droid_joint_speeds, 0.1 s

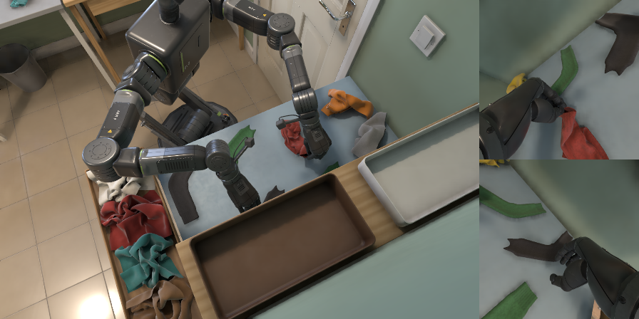R joints 132 67 -121 106 -110 68 -118, 543 -388 107, 0 0 -100, 94 -35 0, 30, tips 15 24 124, 21 70 125, 4 69 125, -12 70 122, -27 72 109. L joints 99 -4 -89 50 73 -55 28, 662 -129 61, 3 -2 -100, -85 53 -4, 0, tips 13 -44 123, 22 -49 125, 2 -47 126, -13 -47 122, -27 -48 109. Torso joints 191. Base. Camera 668 -619 1043, -21 34 -92, 88 47 -3

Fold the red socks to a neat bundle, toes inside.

[0.00, 0.00, 0.00, 0.00, 0.00, 0.00, 0.00, 0.69, 0.000, 0.000, 0.000, 0.000, 0.000, 0.000, 0.000, 0.000, 0.000, 0.000, 0.000, 0.000, 0.000, 0.000, 0.000, -0.12, -0.14, 0.02, -0.31, 0.02, 0.09, -0.18, 0.99, 0.000, 0.000, 0.000, 0.000, 0.000, 0.000, 0.000, 0.000, 0.000, 0.000, 0.000, 0.000, 0.000, 0.000, 0.000, 0.000, 0.000, 0.000, 0.00]
